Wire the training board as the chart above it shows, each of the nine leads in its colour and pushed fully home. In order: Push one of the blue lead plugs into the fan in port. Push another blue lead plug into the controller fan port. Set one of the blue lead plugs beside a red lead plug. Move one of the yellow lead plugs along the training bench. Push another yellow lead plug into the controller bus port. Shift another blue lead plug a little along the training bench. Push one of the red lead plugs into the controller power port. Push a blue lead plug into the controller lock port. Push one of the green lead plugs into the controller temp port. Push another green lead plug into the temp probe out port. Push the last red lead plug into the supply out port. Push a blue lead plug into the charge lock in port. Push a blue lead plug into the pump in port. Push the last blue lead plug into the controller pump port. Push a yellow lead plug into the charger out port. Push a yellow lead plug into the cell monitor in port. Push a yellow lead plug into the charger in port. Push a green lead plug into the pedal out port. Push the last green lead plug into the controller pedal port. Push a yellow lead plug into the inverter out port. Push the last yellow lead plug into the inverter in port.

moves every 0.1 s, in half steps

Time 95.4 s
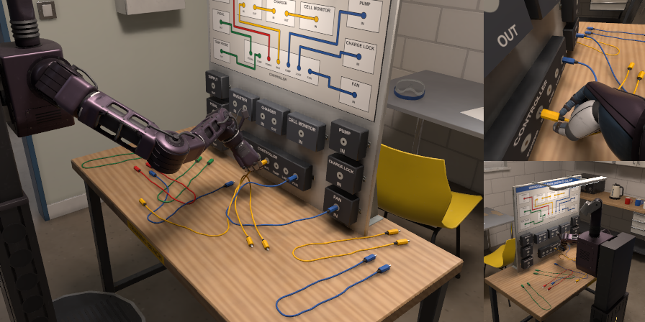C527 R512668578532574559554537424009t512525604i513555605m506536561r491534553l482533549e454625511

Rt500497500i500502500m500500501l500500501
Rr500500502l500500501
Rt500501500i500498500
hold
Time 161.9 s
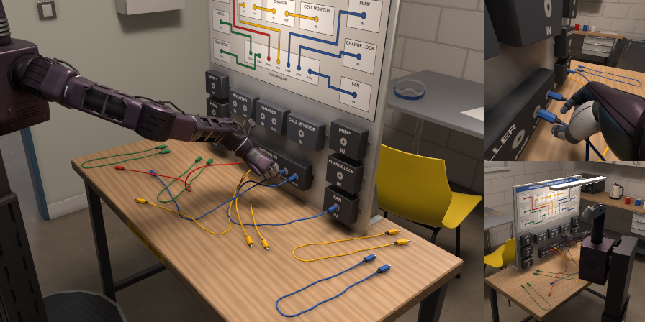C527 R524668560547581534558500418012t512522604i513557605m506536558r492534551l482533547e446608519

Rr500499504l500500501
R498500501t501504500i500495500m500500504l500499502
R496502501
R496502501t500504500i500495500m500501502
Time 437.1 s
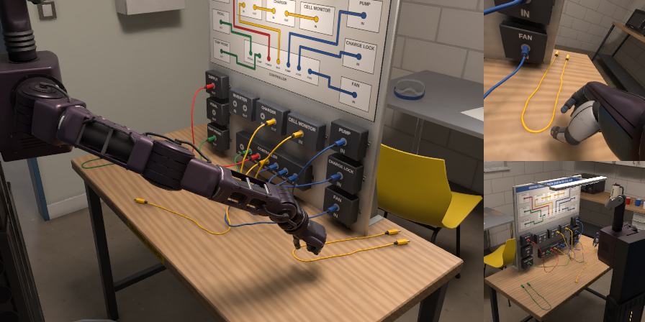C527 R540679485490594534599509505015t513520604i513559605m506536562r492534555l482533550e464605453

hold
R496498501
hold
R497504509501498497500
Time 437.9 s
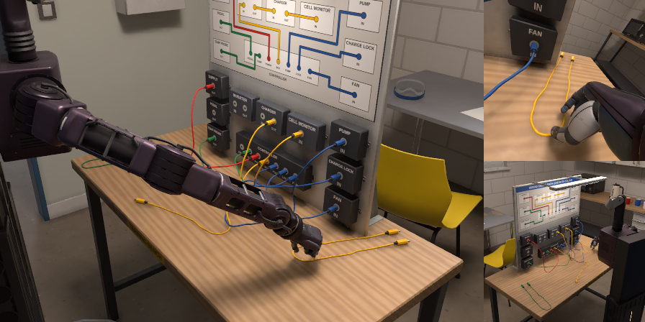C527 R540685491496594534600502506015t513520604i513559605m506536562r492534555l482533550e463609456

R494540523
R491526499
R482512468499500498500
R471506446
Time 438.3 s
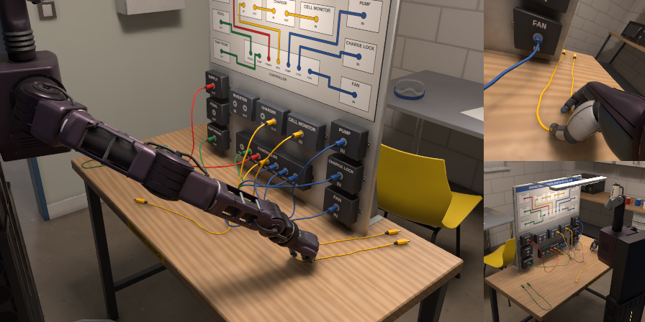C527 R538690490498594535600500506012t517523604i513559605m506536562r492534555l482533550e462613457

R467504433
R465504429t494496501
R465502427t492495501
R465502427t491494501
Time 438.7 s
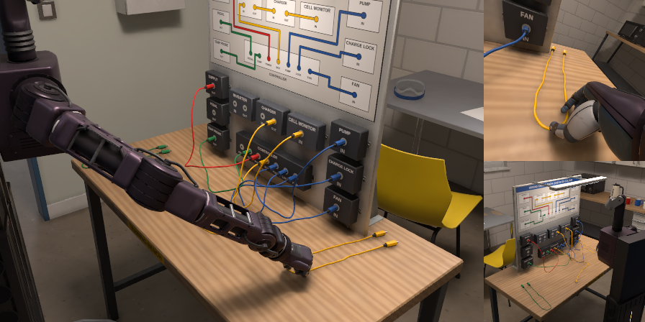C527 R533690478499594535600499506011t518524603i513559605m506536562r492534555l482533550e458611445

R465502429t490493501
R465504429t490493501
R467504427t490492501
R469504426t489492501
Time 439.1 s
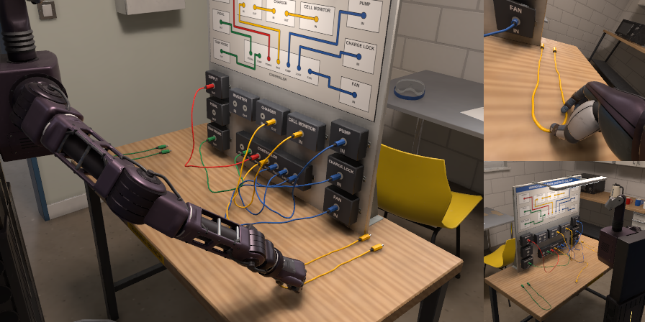C527 R527689463499594535600499506013t516522604i513559605m506536562r492534555l482533550e451612435

R470504425t489492501
R470506425t488492500
R470506425
R472506425t488493499
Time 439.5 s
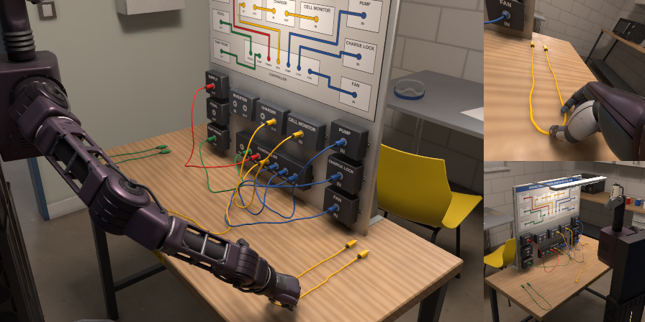C527 R522689449498594535600500505015t515520605i513559605m506536562r492534555l482533550e445613429

R472506425t487494499
R473506427
R473506427
R474506429t488495499
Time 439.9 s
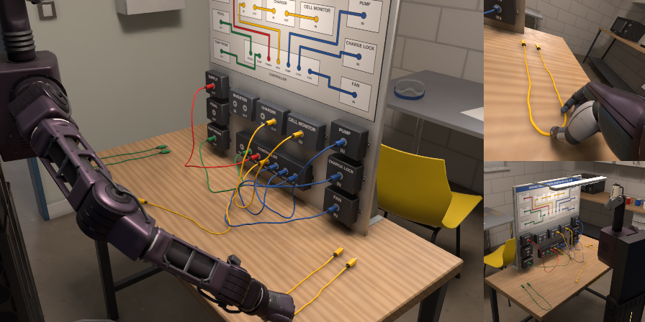C527 R518689435498594535600500505016t513519605i513559605m506536562r492534555l482533550e440614425

R475506434t488495499
R483494453
R492472482t496501500i500497500
R499452504t502509498i501492498m500500498r500500498l500501499
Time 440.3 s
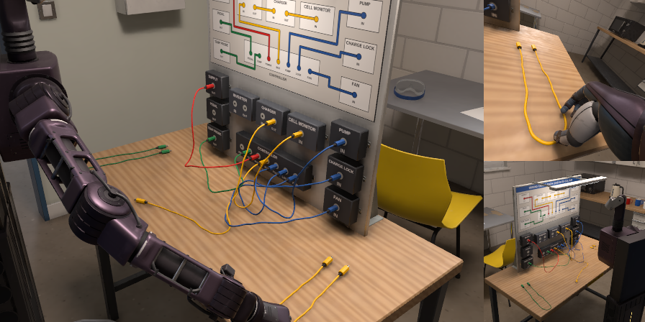C527 R515686427498594534600500506016t506518604i513557605m506536562r492534555l482533550e438613422

R503440516t508516497i502487497m500500497l500500498
R500452515t504500501i499503501m500500501r500500501l500500501
R499474509t502494502
R499492504
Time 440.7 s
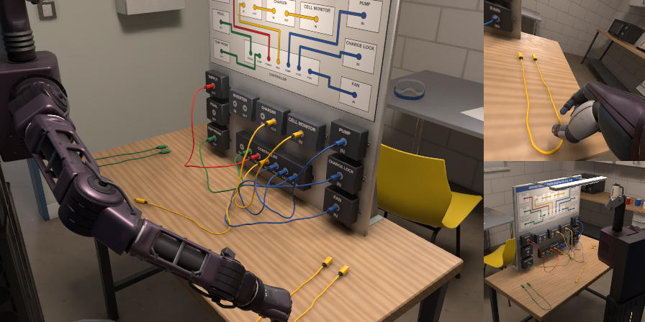C527 R516679429498594534600500506012t513522605i513557606m506536562r492534556l482533550e436606418

Ri500503500
hold
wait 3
R499500504
hold
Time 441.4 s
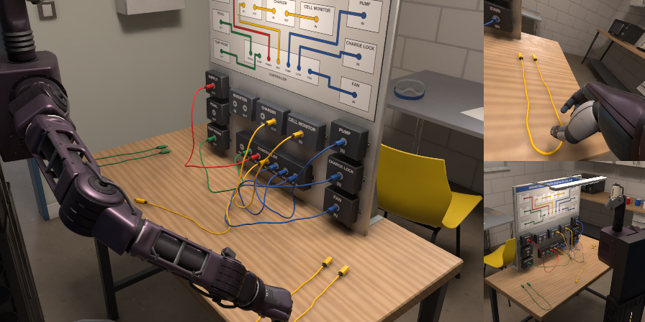C527 R516679429498594534600500506014t513520605i513559605m506536563r492534556l482533550e436606419

R499498504
hold
hold
R499472503
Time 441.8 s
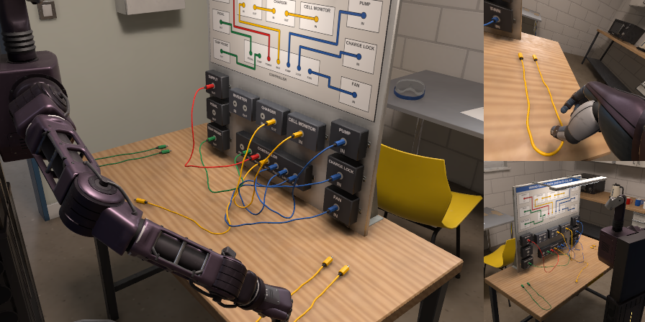C527 R516679430498594534600500506014t513520605i513559605m506536563r492534556l482533550e436606419

R499446503
R498428501
R498428501
R499452503
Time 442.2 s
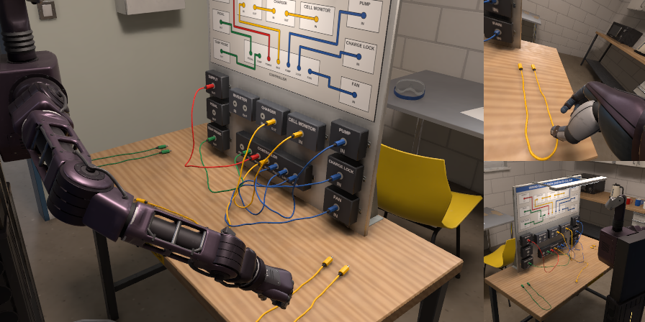C527 R516667429498594534600500506014t513520605i513559605m506536563r492534556l482533550e433598415

R501478502
hold
hold
hold
B500499505
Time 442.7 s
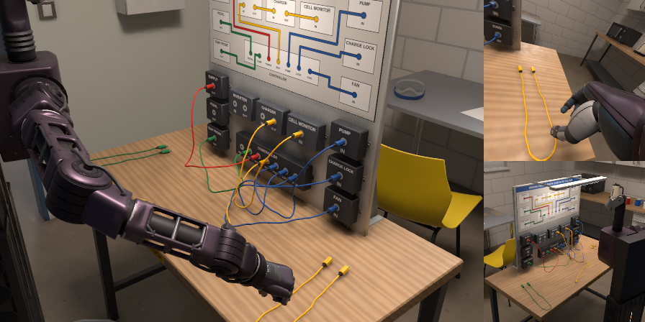C527 R516665429498594534600500506014t513520605i513559605m506536563r492534556l482533550e433597415

B501494518
B502488535
B503483551
B504480559
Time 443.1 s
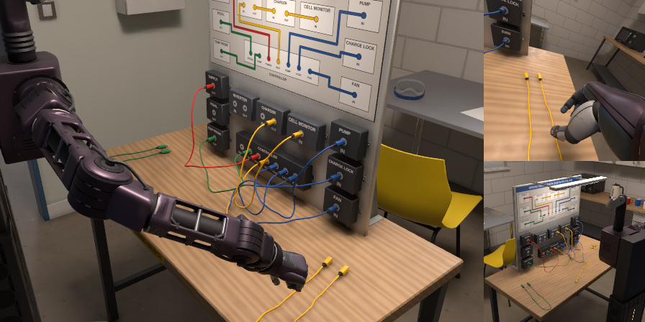C527 R525665440495594534599500515014t513520605i513559605m506536563r492534556l482533550e444597418

B504480560
B503483552
B502487540
B501493522
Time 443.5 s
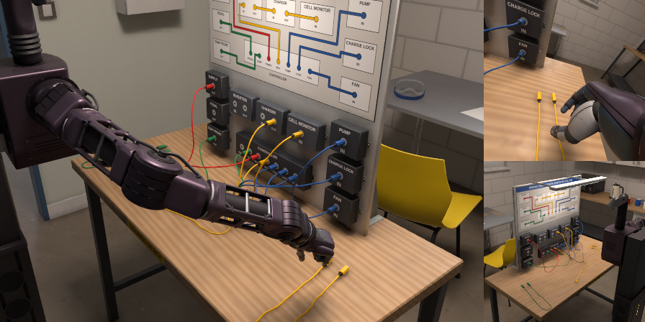C527 R539665461490594533595500531014t513520605i513559605m506536563r492534556l482533550e462597426

hold
hold
hold
hold
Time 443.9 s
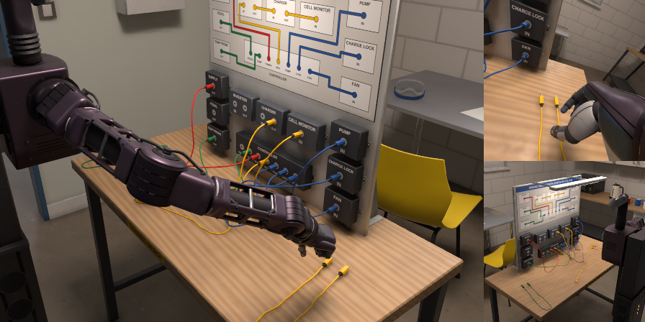C527 R539664462490594533595500532014t513520605i513559605m506536563r492534556l482533550e463597426

hold
hold
hold
R500496506503512503500
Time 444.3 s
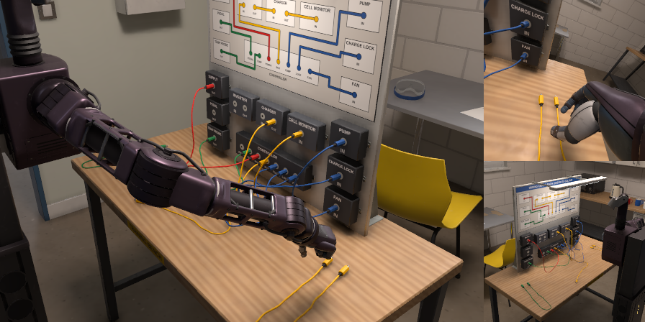C527 R540665462489594533595500532014t513520605i513559605m506536563r492534556l482533550e463597427

R504496511507526508500
R505496517510540512500
R506496519514548512500
R505494522516554512500
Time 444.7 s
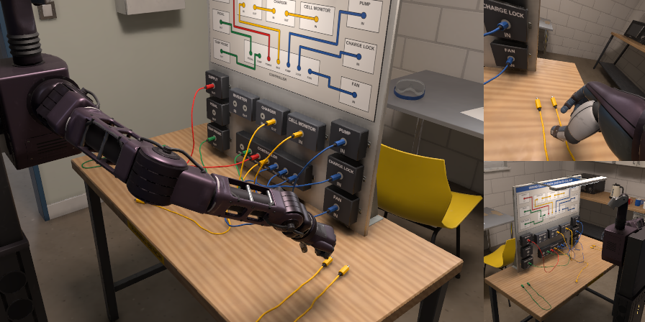C527 R541664465492591541599505509014t513520605i513559605m506536563r492534556l482533550e463596426

R505494522518554511500
R505494524520554511500
R505494524520554511500
R503496522519556509500
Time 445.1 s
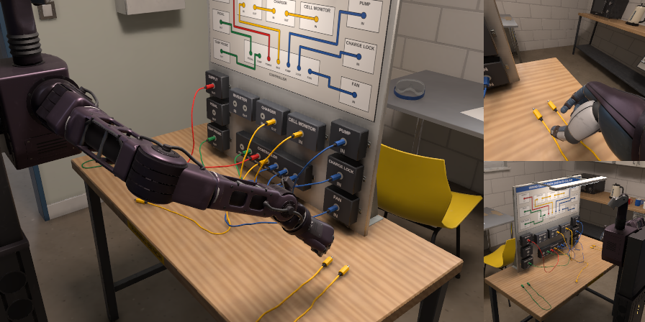C527 R542663469502585553596514474014t513520605i513559605m506536563r492534556l482533550e463595426

R505496522520556504500
R505504524519556500500
R505518524518552497500
R505550524507540489500
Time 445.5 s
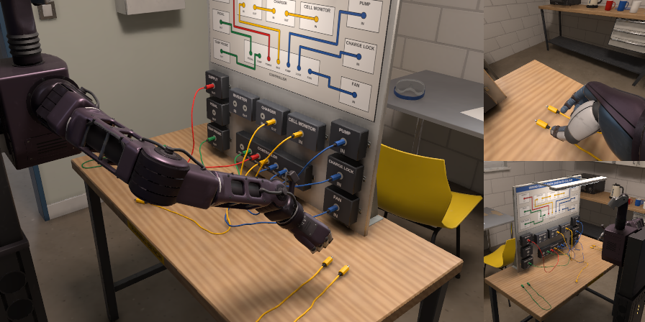C527 R544664474522578559580521444014t513520605i513559605m506536563r492534556l482533550e464597428

R507576521497526482500
R505578515490514482500
R503564510491506484500
R501536504
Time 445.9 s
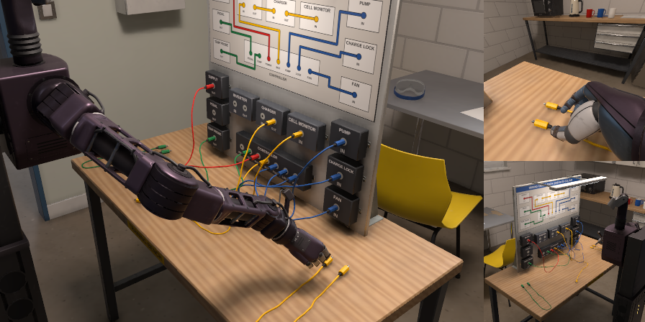C527 R546678477537576553574510434015t513520605i513559605m506536563r492534556l482533550e466608434

R499514503497500497500
hold
hold
hold
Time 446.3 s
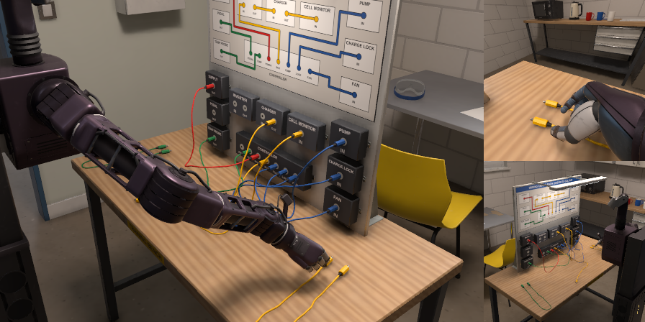C527 R546680477538577552574508434015t513520605i513559605m506536563r492534556l482533550e466610434

R510506513497498497500
R520518525494496494500
R530530535493496490500e517540547
R530538537493496490500
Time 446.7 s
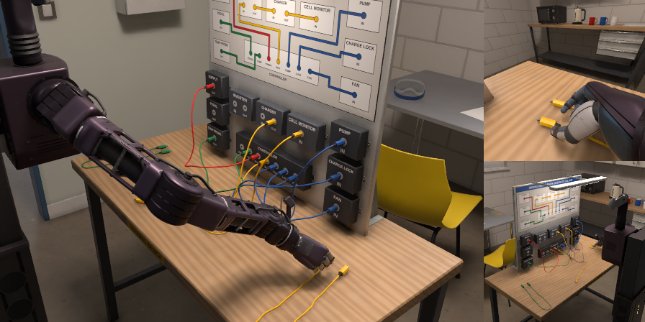C527 R550684481540577550576502435015t513520605i513559605m506536563r492534556l482533550e468615439

R523538528
R512532517
R504518507499500498500
hold
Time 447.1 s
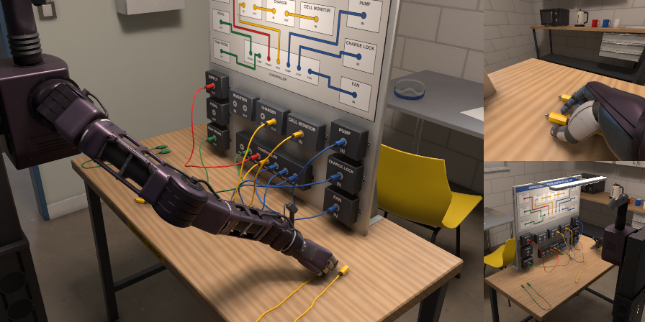C527 R553690484541577549577500436015t513520605i513559605m506536563r492534556l482533550e469621447

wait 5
R497500499t499500499
hold
hold
Rt499499500
Rt499499500
Rt499503500i500495500
hold
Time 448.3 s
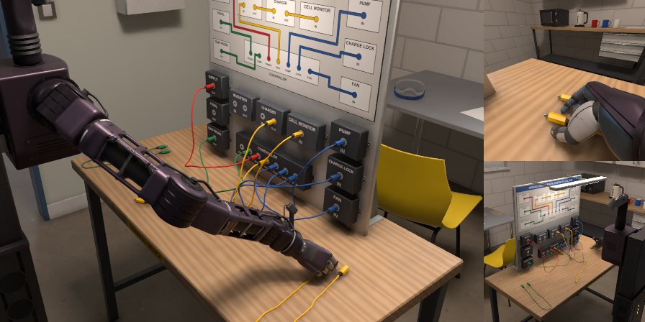C527 R553690484541576549577500436014t513520604i513558605m506536563r492534556l482533550e469621447

Rt500504501i500495500
Rt500503500i500495500
Rt499504500i500495500
Rt499505500i500495500
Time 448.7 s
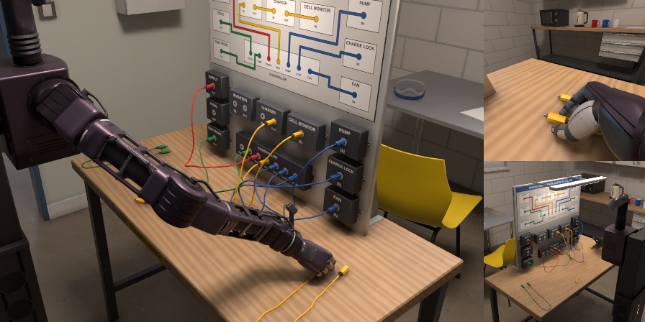C527 R553690484541576549577500436007t513524604i513551606m506536563r492534556l482533550e469621447

Ri500494500
Rt499501499i500498499
Rt500510497i502490496m500500499r500500499l500500499
Rt501518493i503483492m500500497r500500497l500500498
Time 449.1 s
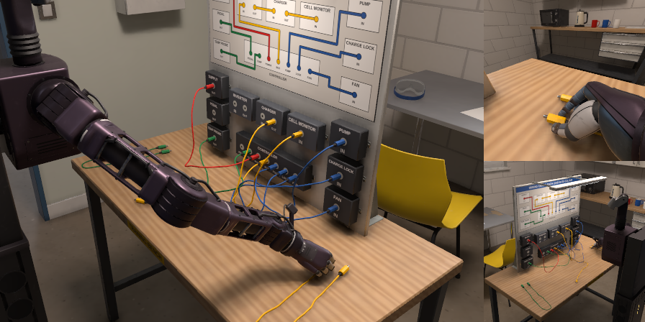C527 R553690484541576549577500436005t513525605i513548605m506536562r492534556l482533550e469621447

Rt501519493
Rt500511497i501492497m500500497r500500497l501500498
Rm500500497l501500498
R498496501i502491497r500500498
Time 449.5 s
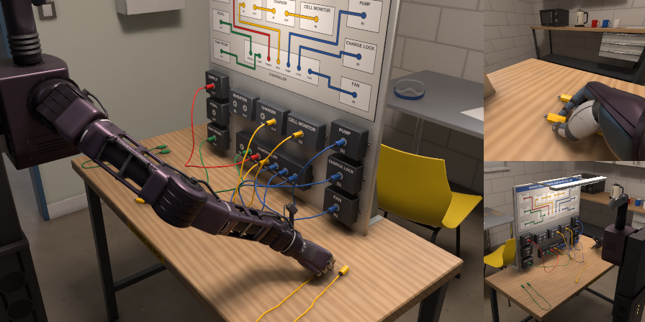C527 R553690484541576549577500436003t513526604i513548605m506536558r492534552l483533547e469621447

R498490501m500500497r500500498l500500498
R498484501
R496476501t502510497m500500497r500500498l500500498
R494462500
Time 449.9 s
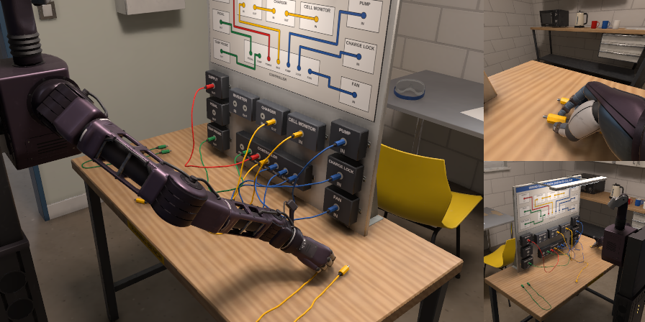C527 R553687484541577549577500436003t513527604i514548605m506537555r492533550l482533545e469619445

R489444499501500502500
R480420502503500503500m500501498r499501498l500501499
R470400505506500506500t502511497i501489496
R461390508507500508500t502513496i501487495l500501499
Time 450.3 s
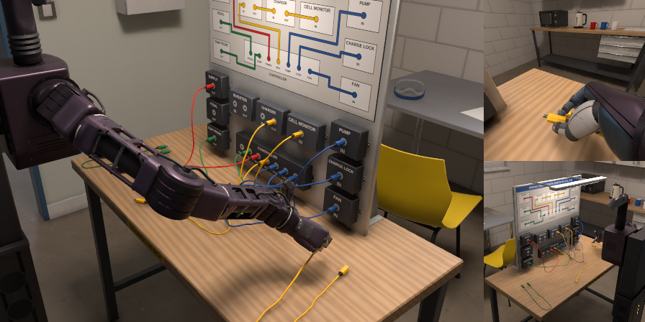C527 R550673484540576551576503436004t513527604i514548605m506537553r492534548l482534544e468610437

R457388511507498510500t502516495i502485494r500501499l500501499
R456390514507498510500t503518493i503483492
R458390513509498510500t503520492i504481491r500501499
R456390514509500510500t503522491i502478489r500501500
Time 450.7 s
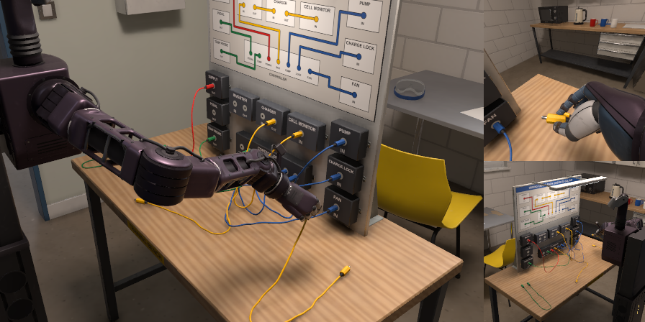C527 R540649486535576555576512436003t512527604i515548605m506538553r492535547l482535543e465597429

R458392513509500510500t504522491
R460400512507498510500t505522491i503479490r500501500
R468418510507498508500
R479450507
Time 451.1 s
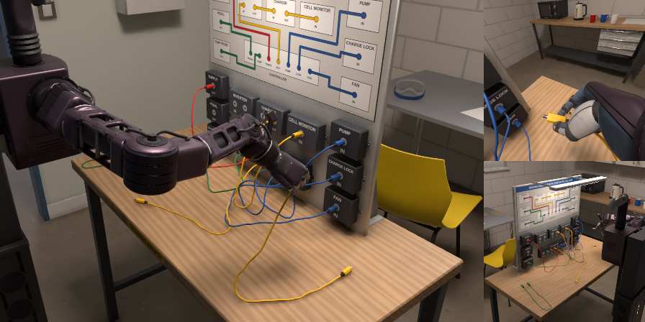C527 R533631488530575559575519437003t513527604i515548605m506537553r492536547l482535543e461589424

hold
Rt504518493i502482492
Rt504511497i501489496
Rt504509498i500491497
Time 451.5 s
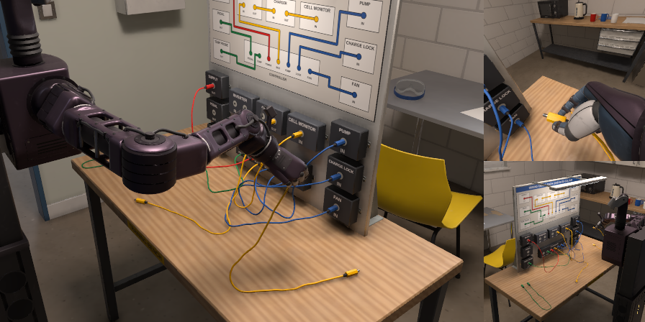C527 R533630488530575559576520437004t515527604i514548605m506537553r492536547l482535543e461588423

R499498503t503509497
Rt501510497
R499498504
hold
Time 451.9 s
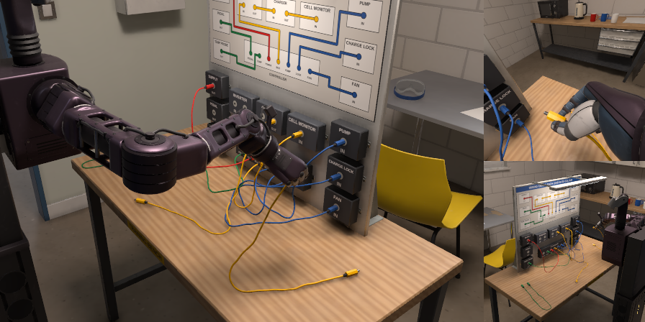C527 R533630489530575559576520437004t516527604i513549605m506537552r492536547l482535543e461589423

hold
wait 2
B500502500
Rt499509497 B498510500
B496521500
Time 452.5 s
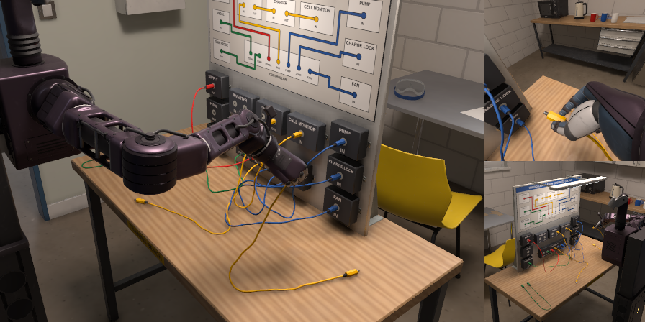C527 R532631489530575559575520437004t515527604i513549605m506537552r492536547l482535543e460589425

B493532500
R492492507 B491542500
B490551500
B489558500
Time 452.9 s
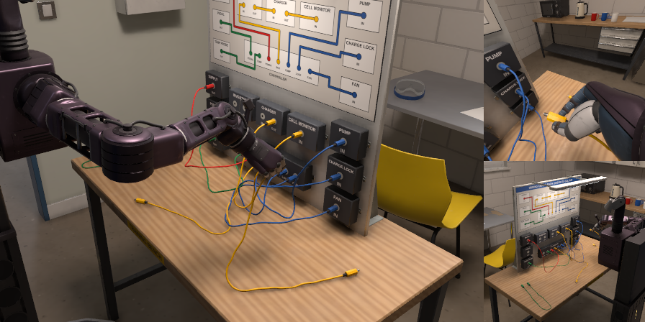C527 R518630501530575559576520438004t514527604i513549605m506537552r492536547l482535543e447589436

B487563499
B487564499
B487564500
B487562500
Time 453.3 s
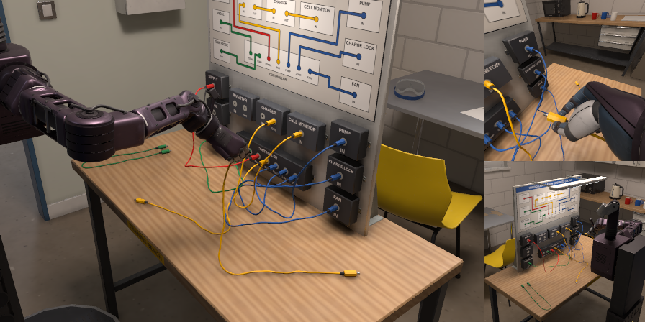C527 R497630520530575559575519437004t514527604i513549605m506537552r492536547l482535543e426589454

B488558500
B490552500
B491544500
B493534500
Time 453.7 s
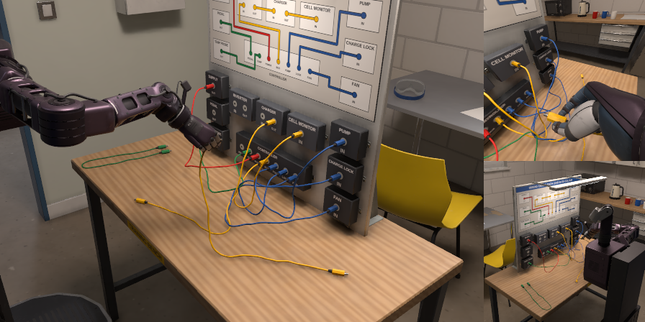C527 R480630535530575559575519437004t514527604i513549605m506537552r492536547l482535543e408589470

B495523500
B498511500
hold
hold
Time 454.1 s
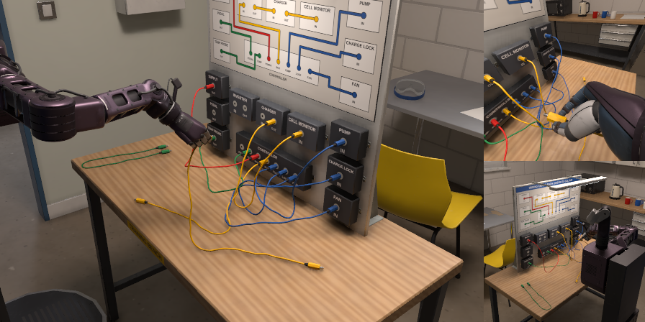C527 R475630539530575559575519437004t514527604i513549605m506537552r492536547l482535543e403589474

hold
hold
hold
hold
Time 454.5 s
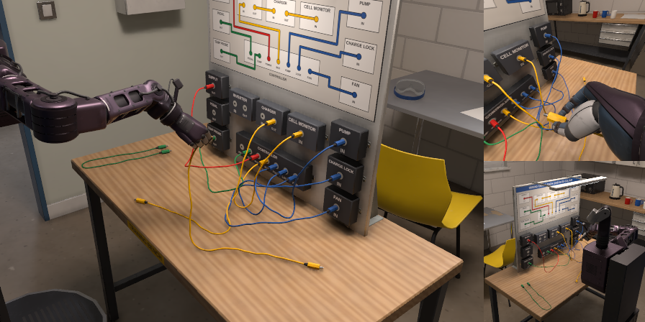C527 R475630539530575559575519437004t514527604i513549605m506537552r492536547l482535543e404589474

hold
hold
R512490513506508506500
R525482528513516515500
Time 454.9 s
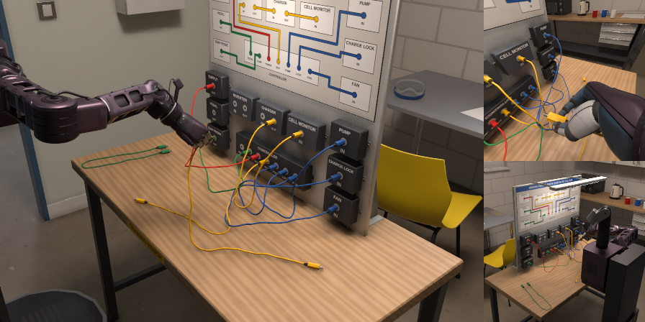C527 R476629539530574560574521436004t514527604i513549605m506537552r492536547l482535543e404589474

R541476546522524523500
R548476560522528523500t500511497i502487495
R539488578512524513500t501514496i503485494e558536585
R527502594497518499500t501516494i503483492e556522592
